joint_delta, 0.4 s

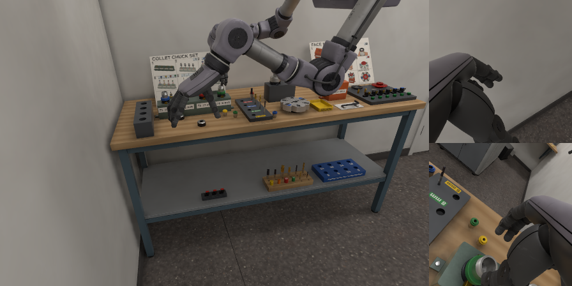R joints -2 46 98 82 -89 -85, 369 -407 982, 3 0 -100, -2 100 0, 57, tips 15 10 125, 24 83 126, 5 82 125, -11 40 65, -27 38 59. L joints 20 -3 102 -3 -85 -1, 569 255 1086, 0 0 -100, -100 0 0, 96, tips 15 12 123, 26 -105 124, 5 -106 125, -16 -106 122, -40 -102 103. Torso joints 635. Base. Camera 612 882 1357, -12 -86 -49, -98 17 -5

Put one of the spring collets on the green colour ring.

R436417635411494589490t500506500i500494500m500496500r500500500l500500500 L500501500500500500500 B500500500
